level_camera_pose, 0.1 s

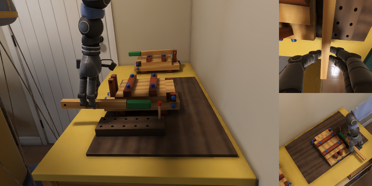R -201 292 623, -17 98 1, -6 0 -100, 18, tips 0 -21 176, 15 19 178, -15 19 178. Base. Camera 394, -3 40 92, 100 8 0
R450573406483598501494500400018t500500500i500500500m500500500 B500500500

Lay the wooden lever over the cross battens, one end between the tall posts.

R450567406483599501494500400003t500522490i500483494m500484494
